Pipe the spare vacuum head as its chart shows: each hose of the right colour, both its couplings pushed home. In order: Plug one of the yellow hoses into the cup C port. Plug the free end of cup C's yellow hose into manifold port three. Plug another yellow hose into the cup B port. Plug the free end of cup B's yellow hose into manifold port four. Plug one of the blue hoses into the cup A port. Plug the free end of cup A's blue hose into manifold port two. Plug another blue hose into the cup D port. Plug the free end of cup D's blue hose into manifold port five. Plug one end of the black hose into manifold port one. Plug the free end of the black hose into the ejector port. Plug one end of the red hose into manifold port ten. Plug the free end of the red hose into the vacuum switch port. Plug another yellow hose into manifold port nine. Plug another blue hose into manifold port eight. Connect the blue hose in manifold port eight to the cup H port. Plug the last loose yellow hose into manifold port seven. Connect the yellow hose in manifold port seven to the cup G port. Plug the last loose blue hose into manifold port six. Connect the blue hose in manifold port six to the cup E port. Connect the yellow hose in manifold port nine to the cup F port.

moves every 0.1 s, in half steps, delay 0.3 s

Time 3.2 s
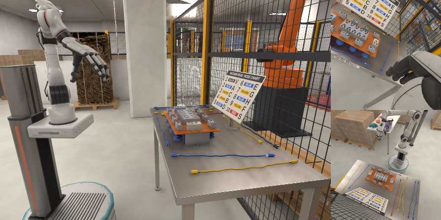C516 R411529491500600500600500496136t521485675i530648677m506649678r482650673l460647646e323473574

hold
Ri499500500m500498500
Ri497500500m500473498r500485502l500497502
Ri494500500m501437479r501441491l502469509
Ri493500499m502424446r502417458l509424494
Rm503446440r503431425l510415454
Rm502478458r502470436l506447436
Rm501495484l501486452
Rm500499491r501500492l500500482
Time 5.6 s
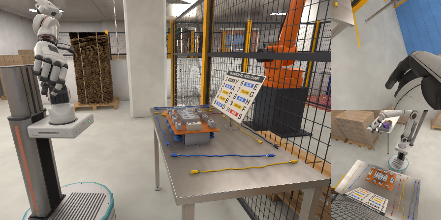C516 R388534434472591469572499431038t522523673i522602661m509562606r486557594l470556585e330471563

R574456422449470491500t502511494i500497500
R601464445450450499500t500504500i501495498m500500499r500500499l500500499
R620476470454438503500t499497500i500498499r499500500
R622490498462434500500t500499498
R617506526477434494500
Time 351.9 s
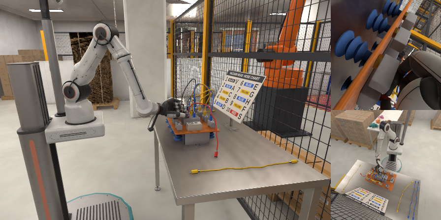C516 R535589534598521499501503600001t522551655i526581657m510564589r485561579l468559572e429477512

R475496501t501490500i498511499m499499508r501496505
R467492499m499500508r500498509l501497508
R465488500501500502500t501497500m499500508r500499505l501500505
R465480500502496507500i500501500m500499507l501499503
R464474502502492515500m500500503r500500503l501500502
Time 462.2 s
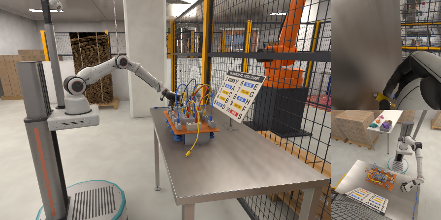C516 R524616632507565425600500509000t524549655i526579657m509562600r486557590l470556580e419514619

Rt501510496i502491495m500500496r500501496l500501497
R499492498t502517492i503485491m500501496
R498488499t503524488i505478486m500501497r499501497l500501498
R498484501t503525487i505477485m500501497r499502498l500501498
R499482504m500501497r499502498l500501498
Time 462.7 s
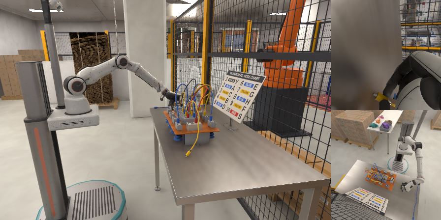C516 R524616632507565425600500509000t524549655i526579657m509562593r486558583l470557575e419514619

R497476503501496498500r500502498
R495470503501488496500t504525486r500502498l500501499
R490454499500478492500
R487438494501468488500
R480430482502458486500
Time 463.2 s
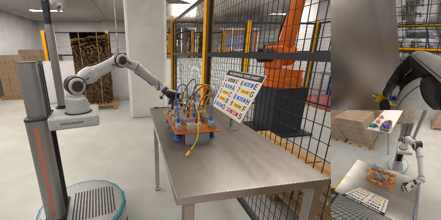C516 R524612633510565425599499512000t524549655i526578657m509563590r486560581l469559573e418511619

R475428470502456486500
R472432459503458488500
R472436452503458490500
R471442448500462492500
R472444446500464494500
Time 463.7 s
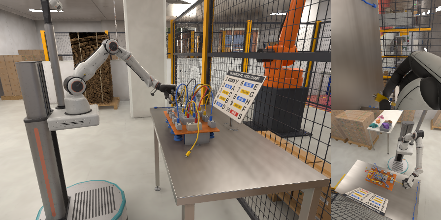C516 R521593629546562437586486549000t524549655i526578657m509564590r486561580l469560572e404483604

R472450446499468496500
R472452446499470496500
R474452447499472496500
R474452445497474497500
R473452442495476496500
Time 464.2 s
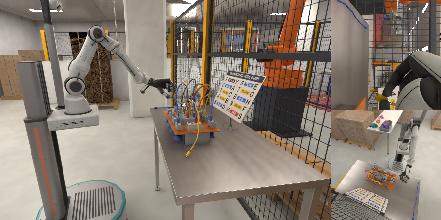C516 R515579618567559455566481573000t524549655i526578657m509563589r486561580l469560572e391469588

R473454444495476496500
R473454444494478498500
R473454444492480498500
R473454442492482498500
R476456441492482500500
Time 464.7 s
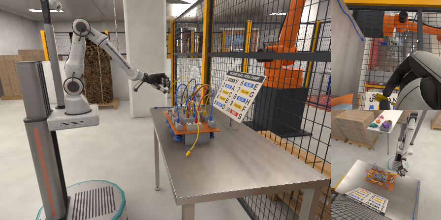C516 R507566605580554472543483589000t524549655i526578657m509563589r486561580l469560572e372461572

R476456439489484501500
R477456437487486500500
R479454429485486502500
R481456424484488506500
R491460410483490508500
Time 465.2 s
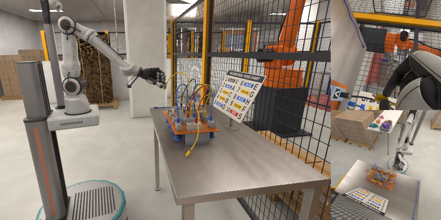C516 R500554590585550482526491596000t524549655i526578657m509563589r486561580l469560572e356459568

R502466392483492510500
R517484378486496513500
R531506380490500514500
R541534389497502512500
R546560401504504509500
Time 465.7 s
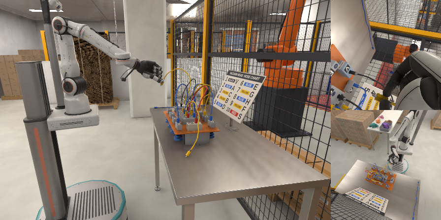C516 R498545565583553484515506599000t524549655i526578657m509563589r486561580l469560572e354459568

R541578422508506509500
R535584444509506505500
R526574462508506502500
R518554474506506500500
R510528486504504499500
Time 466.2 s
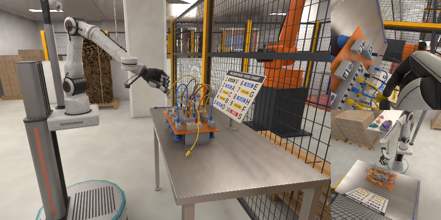C516 R508562542578561485516503599000t524549655i526578657m509563589r486561580l469560572e378463556

R504510495
hold
R498498501
hold
R500500500498500493500
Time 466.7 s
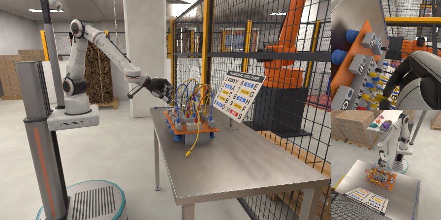C516 R511570538577562486518500598000t524549655i526578657m509563589r486561580l469560572e385466552

R500500500498500485500
R501504504497500474500
R503506505496502463500
R506510502496502457500
R506514500496502455500
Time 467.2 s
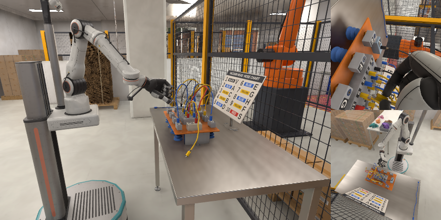C516 R512570538584553485518499598000t524549655i526578657m509563589r486561580l469560572e385466552

R508516500496502463500
R508516500497502476500
R504512501
R500504500499500496500
hold
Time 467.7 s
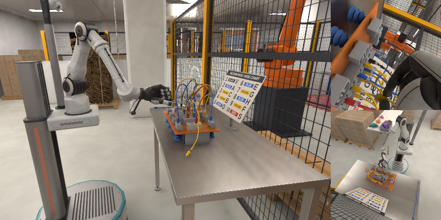C516 R514572538595524482520496598000t524549655i526578657m509563589r486561580l469560572e392470547

hold
Rt505526486
hold
R499498504
R498498506
hold
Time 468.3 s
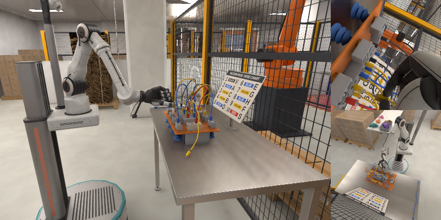C516 R515573538596521481520496598000t524549656i526578657m509563589r486561580l469560572e395472546

R498498501
hold
hold
R499522498
R498544493
R500546494
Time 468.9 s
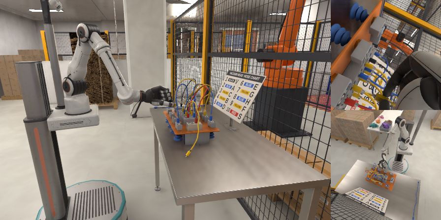C516 R515573539596521482520496598000t524549656i526578657m509563589r486561580l469560572e395472546

R499536498
R498526501
R498520501
R499512502
R498508501
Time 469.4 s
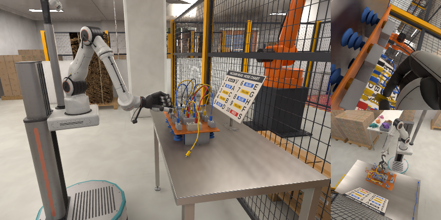C516 R515583538596521482520496598000t524549656i526578657m509563589r486561580l469560572e402477542

R498504501
R498504499
R496502501
R492502500t505526484i504478486
R494504500
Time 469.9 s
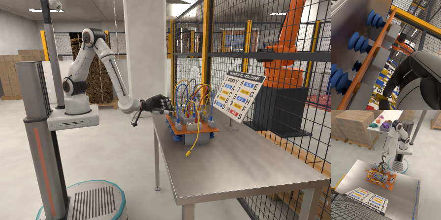C516 R515586538596521481520496598000t524549656i526578657m509563589r486561580l469560572e404479541

R498506499
R500508500
R498510499
R498510499
hold
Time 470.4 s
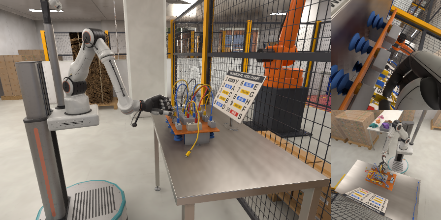C516 R514586538596520482520496598000t525549656i527577657m509563589r486561580l469560572e404479540

hold
hold
R497512497
R495516494
R499518496
R502520499
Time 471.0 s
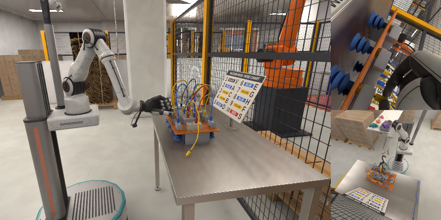C516 R514587538596520482520496598000t524549656i527578657m509563589r486561580l469560572e404479540

R500520500t506527484i504479488
R494518500
hold
R498512499
hold
